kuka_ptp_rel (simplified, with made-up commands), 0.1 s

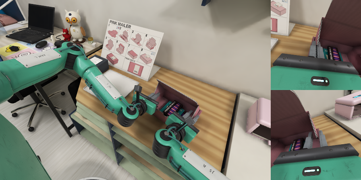R joints 61 39 -93 119 -20 -89 100, 621 -149 97, 98 -12 -19, -13 -99 -6, 20. L joints 76 24 -110 112 -11 -91 111, 628 41 92, 98 -1 -19, 0 -100 5, 2. Torso joints 532. Base. Camera 201 -178 575, 55 46 -70, 65 -76 1

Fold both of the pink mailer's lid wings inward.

R: PTP_REL {A1 0.58, A2 0.82, A3 -0.81, A4 2.98, A5 1.10, A6 -1.70, A7 -0.81}
L: PTP_REL {A1 0.08, A2 0.02, A3 0.06, A4 0.07, A5 0.10, A6 -0.02, A7 -0.07}
L: GRIP(0.0)
SET_torso({t1 -1.0})
